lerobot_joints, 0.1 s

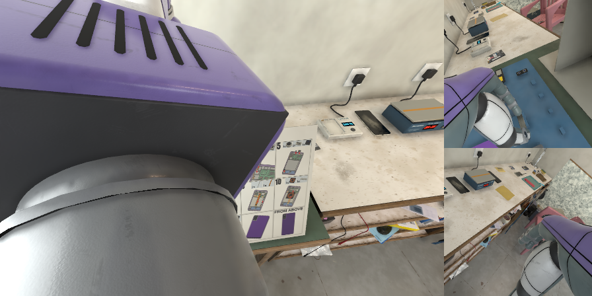R joints 123 24 -65 126 -97 114 -83, 355 -11 1254, 0 0 -100, 100 0 0, 96, tips 15 -12 123, 21 106 124, 4 106 125, -13 107 122. L joints -2 119 -69 109 61 44 35, 193 464 921, -4 -25 -97, -98 21 -1, 11, tips 15 -29 124, 15 -67 125, 7 -43 69, -10 -41 61. Torso joints 495. Base. Head 70 50. Camera 76 73 1384, 22 61 -76, 94 -34 0
{"right_j1.pos": 123.2, "right_j2.pos": 23.6, "right_j3.pos": -65.3, "right_j4.pos": 125.9, "right_j5.pos": -97.0, "right_j6.pos": 113.6, "right_j7.pos": -83.2, "right_grip.pos": 100, "right_thumb_x.pos": 14.9, "right_thumb_y.pos": -12.0, "right_thumb_z.pos": 123.1, "right_index_x.pos": 21.1, "right_index_y.pos": 105.6, "right_index_z.pos": 124.2, "right_middle_x.pos": 3.9, "right_middle_y.pos": 106.2, "right_middle_z.pos": 125.3, "right_ring_x.pos": -12.5, "right_ring_y.pos": 106.7, "right_ring_z.pos": 121.6, "left_j1.pos": -2.3, "left_j2.pos": 119.4, "left_j3.pos": -68.6, "left_j4.pos": 108.9, "left_j5.pos": 61.5, "left_j6.pos": 44.4, "left_j7.pos": 34.6, "left_grip.pos": 11, "left_thumb_x.pos": 15.3, "left_thumb_y.pos": -29.2, "left_thumb_z.pos": 124.5, "left_index_x.pos": 15.4, "left_index_y.pos": -66.7, "left_index_z.pos": 124.8, "left_middle_x.pos": 6.6, "left_middle_y.pos": -43.5, "left_middle_z.pos": 69.3, "left_ring_x.pos": -10.0, "left_ring_y.pos": -41.2, "left_ring_z.pos": 61.0, "t1.pos": 494.7, "forward.pos": 0.0, "left.pos": 0.0, "turn_left.pos": 0.0, "pan.pos": 70.2, "tilt.pos": 49.7}

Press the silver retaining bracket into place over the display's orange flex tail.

{"right_j1.pos": 122.9, "right_j2.pos": 23.6, "right_j3.pos": -65.6, "right_j4.pos": 126.0, "right_j5.pos": -97.2, "right_j6.pos": 113.4, "right_j7.pos": -83.2, "right_grip.pos": 100, "right_thumb_x.pos": 14.9, "right_thumb_y.pos": -11.9, "right_thumb_z.pos": 123.1, "right_index_x.pos": 21.1, "right_index_y.pos": 105.6, "right_index_z.pos": 124.3, "right_middle_x.pos": 3.9, "right_middle_y.pos": 106.2, "right_middle_z.pos": 125.3, "right_ring_x.pos": -12.6, "right_ring_y.pos": 106.7, "right_ring_z.pos": 121.6, "left_j1.pos": -2.3, "left_j2.pos": 119.2, "left_j3.pos": -74.9, "left_j4.pos": 111.6, "left_j5.pos": 63.7, "left_j6.pos": 48.0, "left_j7.pos": 28.0, "left_grip.pos": 0, "left_thumb_x.pos": 15.3, "left_thumb_y.pos": -32.0, "left_thumb_z.pos": 123.9, "left_index_x.pos": 15.5, "left_index_y.pos": -64.2, "left_index_z.pos": 124.2, "left_middle_x.pos": 6.6, "left_middle_y.pos": -43.4, "left_middle_z.pos": 69.8, "left_ring_x.pos": -10.0, "left_ring_y.pos": -41.3, "left_ring_z.pos": 60.9, "t1.pos": 496.0, "forward.pos": 0.0, "left.pos": -0.1, "turn_left.pos": 0.0, "pan.pos": 70.2, "tilt.pos": 49.7}
